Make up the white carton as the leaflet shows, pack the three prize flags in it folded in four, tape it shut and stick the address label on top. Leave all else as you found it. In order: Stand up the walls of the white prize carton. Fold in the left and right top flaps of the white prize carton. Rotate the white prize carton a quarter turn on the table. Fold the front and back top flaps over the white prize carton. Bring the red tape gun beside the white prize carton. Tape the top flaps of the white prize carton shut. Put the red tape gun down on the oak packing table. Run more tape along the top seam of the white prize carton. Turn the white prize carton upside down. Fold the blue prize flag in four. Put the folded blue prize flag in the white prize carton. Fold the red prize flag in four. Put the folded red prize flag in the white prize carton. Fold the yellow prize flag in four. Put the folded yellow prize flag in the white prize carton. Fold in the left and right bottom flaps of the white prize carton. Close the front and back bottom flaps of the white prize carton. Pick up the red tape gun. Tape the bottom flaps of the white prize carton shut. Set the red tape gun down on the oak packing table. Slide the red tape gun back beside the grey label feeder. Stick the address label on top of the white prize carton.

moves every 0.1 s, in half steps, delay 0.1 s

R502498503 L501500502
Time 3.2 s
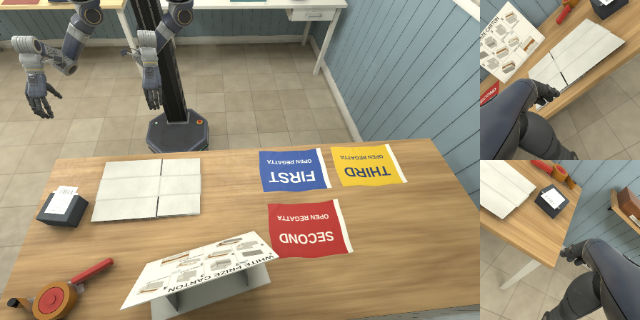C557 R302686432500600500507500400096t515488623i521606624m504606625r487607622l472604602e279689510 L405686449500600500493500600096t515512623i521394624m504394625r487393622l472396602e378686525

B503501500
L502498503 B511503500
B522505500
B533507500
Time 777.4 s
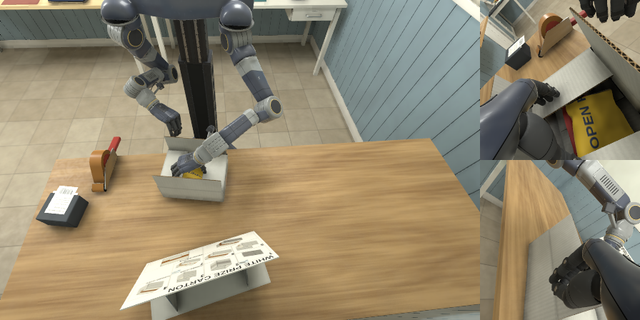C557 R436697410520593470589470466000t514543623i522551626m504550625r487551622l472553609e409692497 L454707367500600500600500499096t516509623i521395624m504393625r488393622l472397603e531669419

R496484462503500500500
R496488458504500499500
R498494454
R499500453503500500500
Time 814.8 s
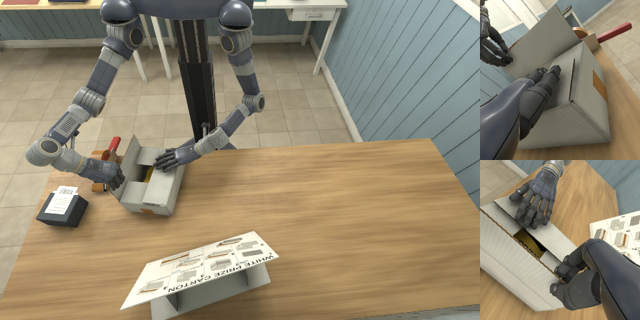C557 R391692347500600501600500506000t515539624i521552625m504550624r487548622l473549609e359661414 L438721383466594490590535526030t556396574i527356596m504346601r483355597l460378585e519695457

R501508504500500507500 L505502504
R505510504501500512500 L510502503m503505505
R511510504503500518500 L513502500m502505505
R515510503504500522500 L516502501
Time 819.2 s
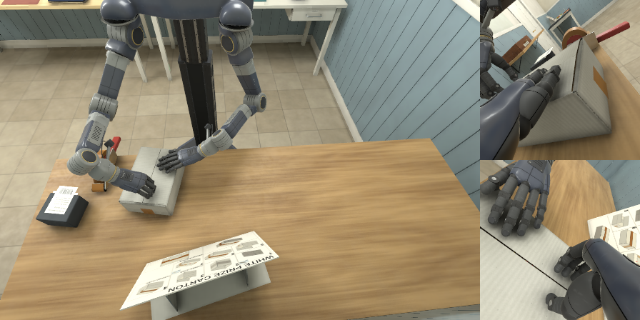C557 R412706346503600500600497497034t515523624i521572625m505573625r487573621l473575610e367670416 L441721381465593490590536524029t556396574i527357597m503348603r483355597l460378585e521694456

Ri500502500m499500500 L471498482499506506500m500501501
Rt500501500 L469500483499504506500
Rt500500501 L469500483499504506500m501498499
Rt500499500 L471502485499504506500m501497497
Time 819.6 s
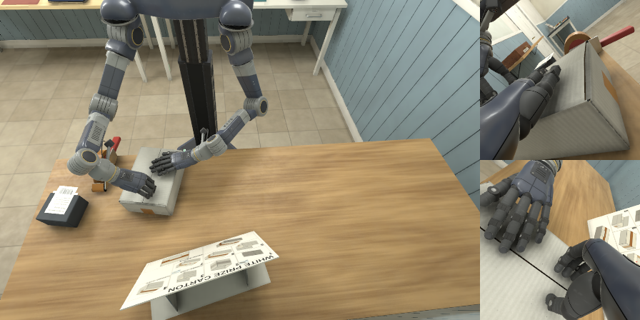C557 R412706346503600500600497497035t515523624i521572625m504572625r487573621l473575610e367670416 L434721377461592492590540520028t556396574i527357597m503350605r483355597l460378585e522692447

Ri499502501 L471504485498504504500
Rt500499500 L469506483496504505500
Rt500498501 L472506486498506507500
L484502492
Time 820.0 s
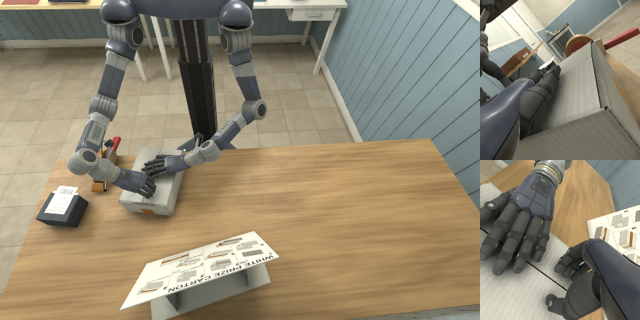C557 R412706346503600500600497497035t515522624i521572625m504572625r487573621l473575610e367670416 L427722373457590492589543516030t556396574i527357597m504347602r483355597l460377585e519690440

hold
Rt500497500
hold
Rt500496500i500503500
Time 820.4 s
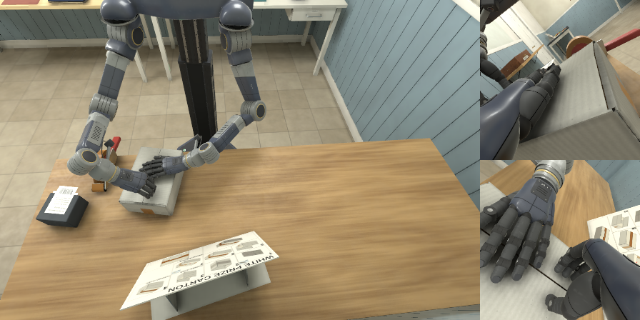C557 R412706346503600500600497497036t515522624i521572626m504572625r487573621l473575610e367670416 L425722372456590492588544515030t556396574i527357597m504347602r483355597l460377585e518689438

Ri501503500
hold
Rt500496500 L503500500
Rt500496501
Rt500495501m501500500
Rt500500501i499500500
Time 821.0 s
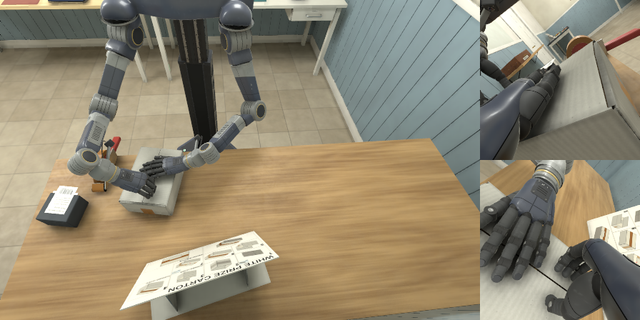C557 R412706346503600500600497497037t515521624i521573625m504572625r487573621l473575610e367670416 L426722372456590492588544515030t556396574i527357597m504347602r483355597l460377585e518689438

Rt500506500i500497500m500498500
Rt500510498i500494499 L498502501
Rt500508498i500495499 L498506501
Rt500504499i500497500 L501510502
Rt500499500 L501510502
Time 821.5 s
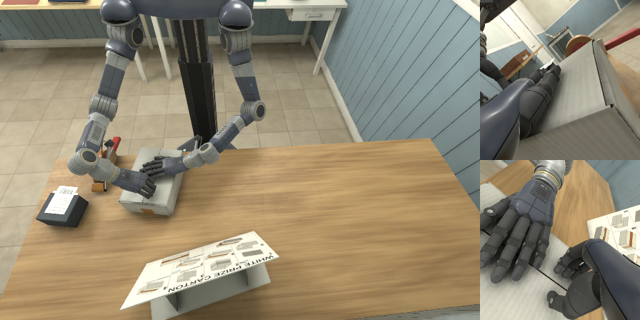C557 R412706346503600500600497497028t515527623i521569625m504571625r487573621l473575610e367670416 L425723372456590492588544515030t556396574i527357597m504347602r483355597l460377585e518689438

Rt500498501i500502501m500501500 L501508502
Rt500497501i500502500 L501508502
Rt500496501 L501508502r500500499
Ri500502500 L501508502l501500500
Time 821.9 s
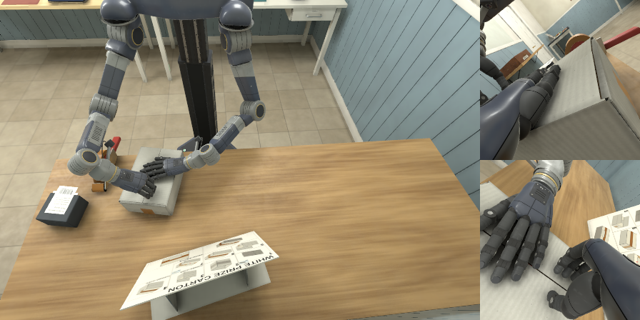C557 R412707346503600500600497497029t515527623i521570625m504572625r487573621l473575610e367670416 L425725372456589492588545515030t556396574i527356596m504346601r483354597l460377585e518690438

L501508502r500501501
Rt500493501i500502500m500501500 L501510502
R501500502t500492501 L501500502500500500500
Rt500492501 Lt501500501m500501502
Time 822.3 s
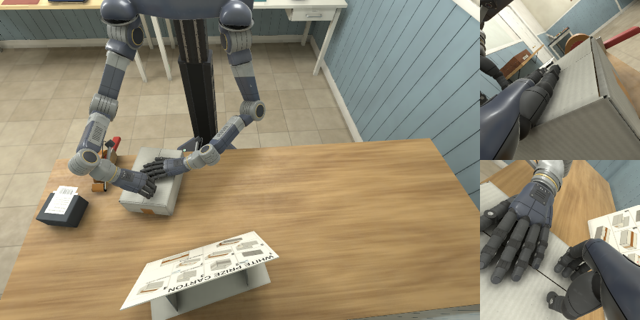C557 R412707346503600500600497497033t515525624i521572625m504572625r487573621l473575610e367670416 L425725372456589492588545515030t555396574i527356596m504346601r483355597l461377585e517690439

R498500501t500493501
Rt500494501 Lt500501501m500500501l499500501
Rt500495501 Lm500499499
Rt500494500i500502500m500501500r500502500l500502500 Lt500501502
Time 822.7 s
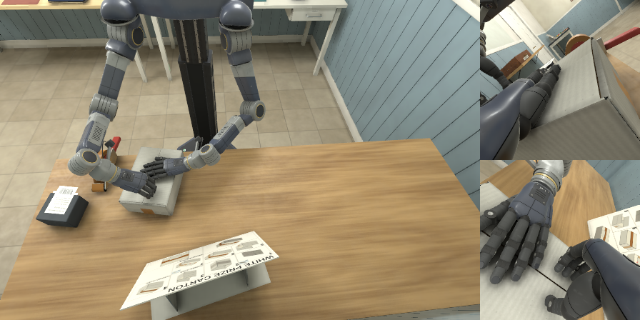C557 R412707346503600500600497497037t515521624i521573625m504573625r487573621l473575610e368670416 L425725372455589492588545515030t556396574i527356597m504346602r483355597l460376585e517690439

Rt499493500m500502500r500503500 L498504501t502501502m500499498l500500499
R500502503 L501508502l501500500
R497482502 L501512502t500501501
R496450501 L501514502t501501501m500501500l500499499
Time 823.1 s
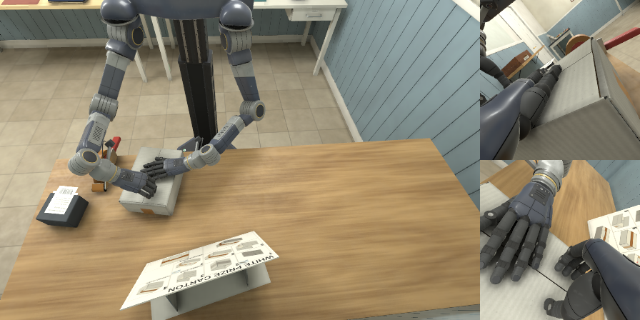C557 R412706346503600500600497497045t515515624i521574625m504575625r487575621l473577610e368670416 L425725372455589492588546515030t557396574i527356596m504346602r483355597l460377586e517690439

R491432502499504498500t500502500 Lt499500501
R483432508500512500500t500504500 Lm500500499r499501501l499499498
R474440512500520500500 Lt499500501l499498498
R469448516500526500500t500503500 Lt501501501
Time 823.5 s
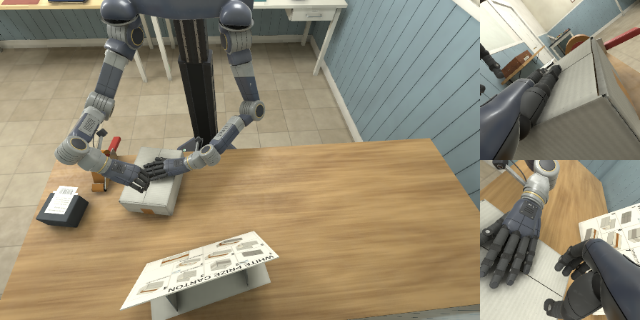C557 R409692347503600499600497491044t515516624i521575625m504575625r487576621l473577610e365667415 L425725372454589492587546516030t556396575i527356596m504346602r482355597l460377586e517690439

R466452518500530500500 Lt500500501m500500498
R463452518500532500500 Lm500500498l500501500
R463452518500532500500 Lm500500498l500502502
R465452517501532502500e474498515 Lt497499501m501500497
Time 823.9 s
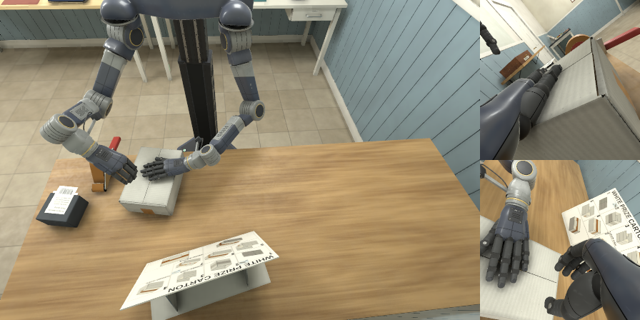C557 R400680351503600498594497465042t515518624i521575625m504575625r487576621l473577610e359670421 L425725372454589492587546516030t557396574i527356596m504346602r482355597l460377584e517690439

R475464514501524502500 Lt501501501i500501501l500500501
L501510502t500500501m500498495
R498498501 Lt499500501m500500499
Lt501501501m500500501l500499499
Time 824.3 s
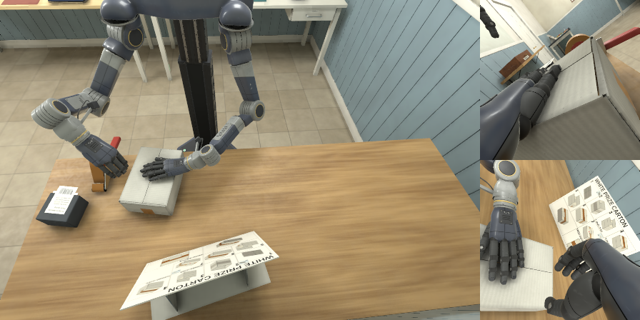C557 R397675353502600498589497455042t515518624i521575625m504575625r487576621l473577610e356669422 L425725372455589493587546516031t556396574i527356596m505345598r482355597l460377585e517690439

Lt499500501i500501502m500500502
Lt500501501i500502502m500500502r500501502
Lt501501501m500501503
R503500500 Lt501501501i500501501
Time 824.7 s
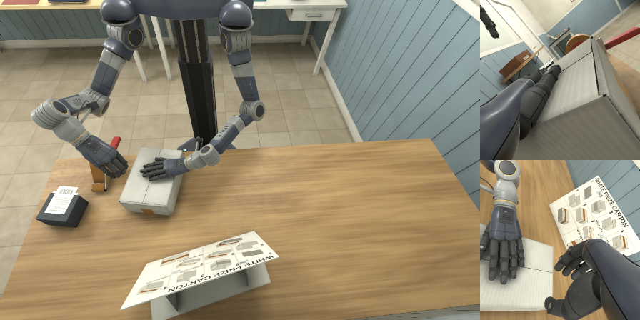C557 R397675353502600498589498455042t515518624i521575625m504575625r487576621l473577610e356669422 L425725372455589493587546516030t555396574i527356596m505345600r482354597l460376584e517690439

Lt500501501i499502502
Li499502503m500501500
hold
Lt500501501m500501500
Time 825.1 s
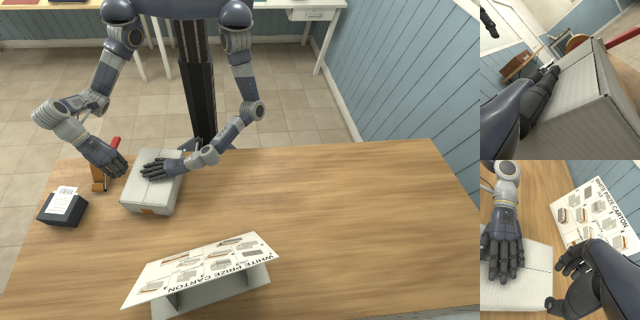C557 R397676353502600498589498455042t515518624i521575625m504575625r487576621l473577610e356669422 L425725372455589493587546516030t554396574i527356596m505346602r482354597l460376584e517690439

R501498502 Lt501501501m500501501
L503512500i499501501m499500499
L504512499t502501501m499501500 B498500499
L506510495m499500499r500502501 B496500497
L510510493499498496500m500501500r500502500 B495499496
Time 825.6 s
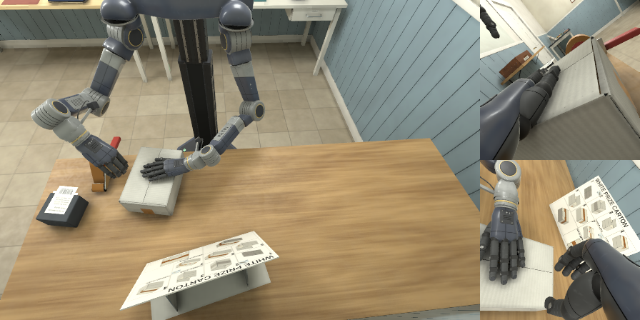C557 R397676353502600498589498455042t515518624i521575625m504575625r487576621l473577610e356669423 L425725372454589493587546515030t555396575i527356597m504346602r482355597l460376584e517690439

L510512490i499502502m500500498r500501500 B495499496
L510512487500498497500m500501499r500502501 B494499495
L513512485t501500500m500499496r500500499 B492500494
L514512482500496497500m500499497 B491499493
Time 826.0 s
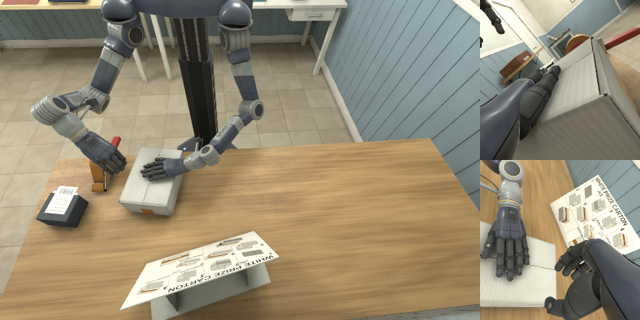C557 R394675357502600498589498454042t515518624i521575625m504575625r487576621l473577610e355669426 L425725372454589493587546515030t555396575i527357597m504346602r482356597l460376584e516689439

L517510479m500498494r500498498 B490499493
L517510477499496496500t501501501m500499499r500498498 B489499492
L518510474498496497500m500502504r500501502 B489499491
L519510473499496498500m500502504 B488499490
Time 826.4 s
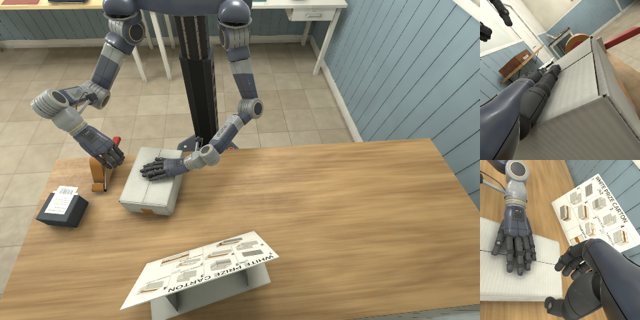C557 R391675363502600498588498452042t515518624i521575625m504575625r487576621l473577610e353669433 L425725372455589492588545516031t556396574i526356596m504344598r482354594l460376584e515688440

L521510471500496497500t500501501m500502503r500502503 B487499490
L523510470499496498500i499503503 B486499490
L523510467499496498500 B485498489
L526510468500494497500m500501502r500501502 B485498488
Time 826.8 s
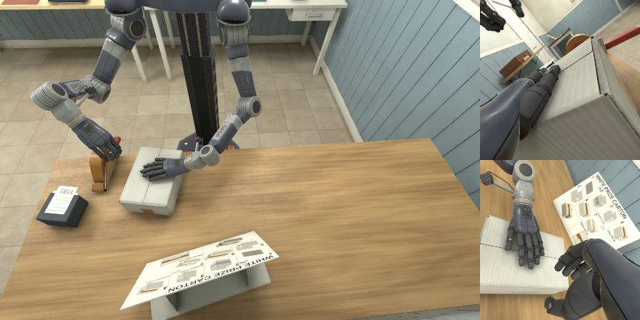C557 R386675370502600498586498449042t515518624i521575625m504575625r487576621l473577610e351669441 L425725372455589493587546515030t555396574i527356596m504346601r482355596l460376584e513687441

L526512468500494497500t499500502i499503504e504486482 B485499488
L525512466499494498500m500502502 B484499488
L526510465498494497500t500501501m500501500 B483498488
L528512464499494496500 B484498487
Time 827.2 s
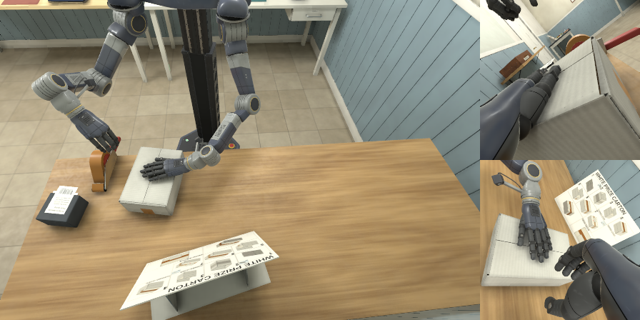C557 R382675380502600498584498446042t515518624i521575625m504575625r487576621l473577610e349669452 L425725372454589492587546516030t555396575i527357597m504346602r482355597l460376584e512684442

L526512465500496497500t501501501m500501502 B484499487
L526512465500494497500t499500501i499503503m500502503 B483499488
L526512465t499500501 B483498488
L527512467498494497500t500500501m500501500 B484498487
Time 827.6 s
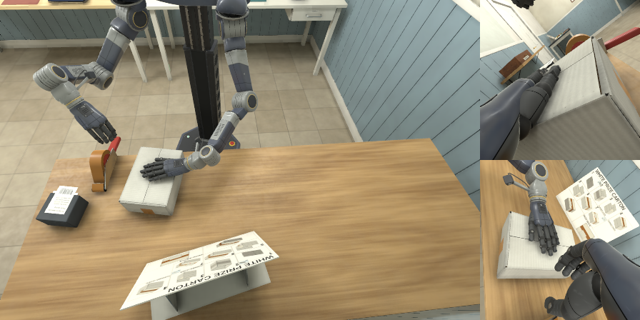C557 R377676390502600498582498442042t515518624i521575625m504575625r487576621l473577610e347669463 L425725372455589493587546516030t555396575i527357597m504346602r482355597l460376584e509682443

L527512467499494496500t501501501m500501501 B484499488
L525512466500494497500m501502502 B485499488
L525512466t501501500 B485499488
L526512468500496497500 B485499489
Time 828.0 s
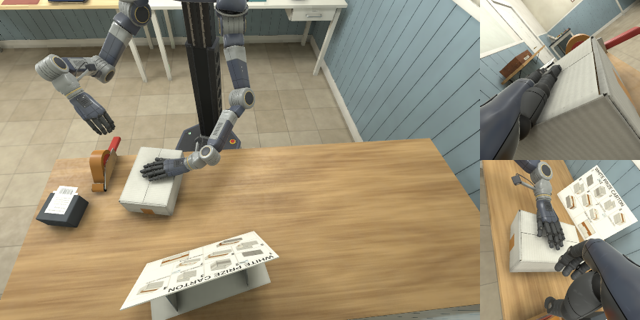C557 R372675399502600498579497439042t515518624i521575625m504575625r487576621l473577610e346669474 L425725372454589492587546515030t556396574i527357597m505346602r482355597l460376584e505679444

L525512471500494497500i499502503 B486498489
L523512475499494496500t501501501 B487498490
L522512476499496496500t502501501m499502502 B487499491
L520512477500496497500i499501501 B488499491
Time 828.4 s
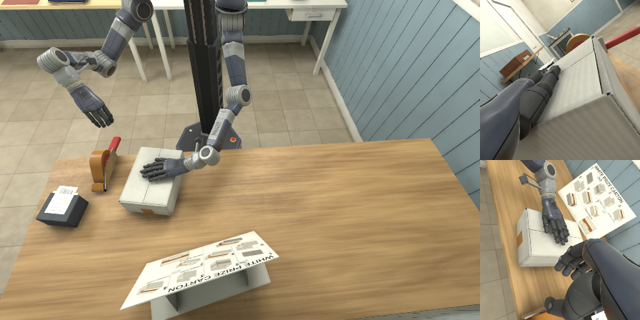C557 R369675408502600498577497437042t515518624i521575625m504575625r487576621l473577610e345669484 L425725372455589492588546515030t555396574i527356597m506347602r483355597l460376584e501676445

L519512478500496497500t501501501i499502502m499502502r500502502 B489499491
L517512479499496498500i499501501m499502503 B490499492
L515512483i499502502 B491499493
L515512486499496496500t500500501m499502503 B492499494
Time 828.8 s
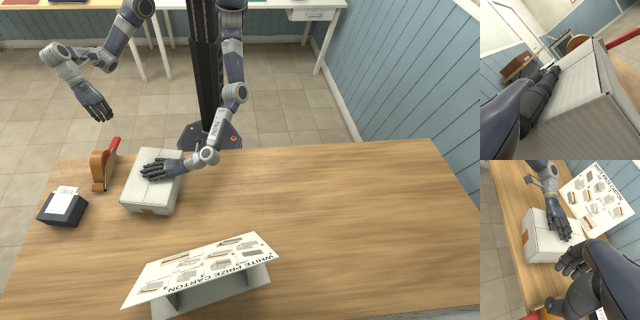C557 R367675415501600498576498435042t515518624i521575625m504575625r487576621l473577610e344669491 L425725372454588492587547515030t555396575i526356597m505347602r483355598l460376584e498673445

L513512487i499502502 B493500495
L510512490t501500500m499501501 B494500496
L510512493500498497500i500502502m499501501 B496499496
L509512496t501501500 B497499497
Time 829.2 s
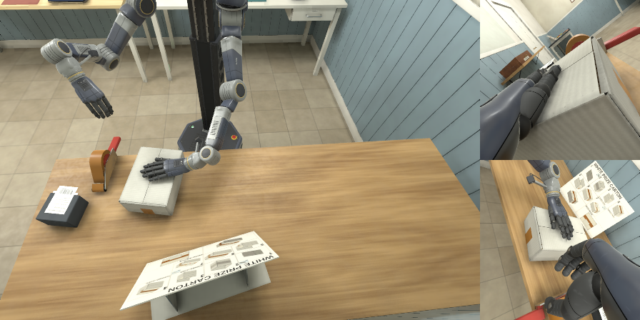C557 R365675419501600498575497434042t515518624i521575625m504575625r487576621l473577610e344669496 L425725372454589492587546515030t556396574i526357597m504346602r482355598l460376584e495670446

L505512496t500501500
hold
Lt500500501
L504512505t504502501r499501501
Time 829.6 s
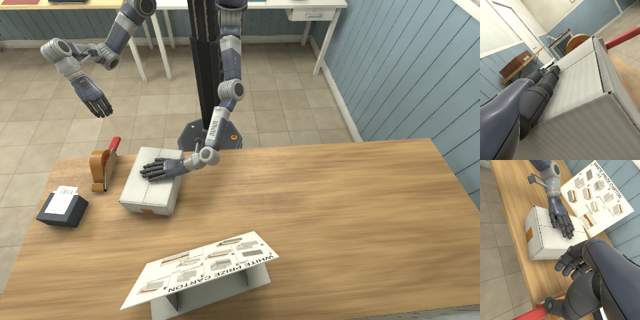C557 R365675420501600498575498433042t515518624i521575625m504575625r487576621l473577610e344669498 L425725371454589493587546515029t554396574i527357597m504346602r483355598l460376584e494669445

Lt502501501
Lt500501501
hold
Lt499500500
Lt501501500m500502501
hold
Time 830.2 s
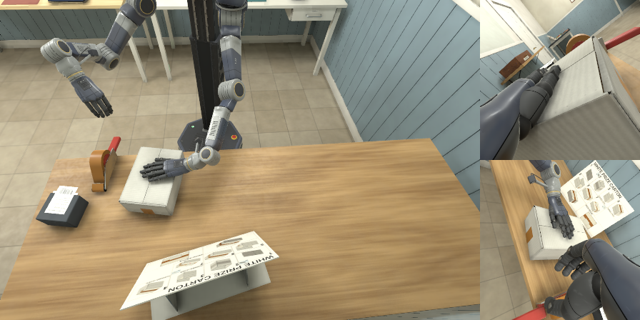C557 R365675420501600498575498433042t515518624i521575625m504575625r487576621l473577610e344669498 L425725371454589493587546515030t555396574i527357597m504346602r483355597l460376584e494669445

Lm500502502r499501502
Rt500499500i500502500m500501500r501501500l500502500 L501498502500500500500m500503503
R493500500493510498500
R482500499485520494500m500501500r500501500 Lt501500501m500501502r499501501
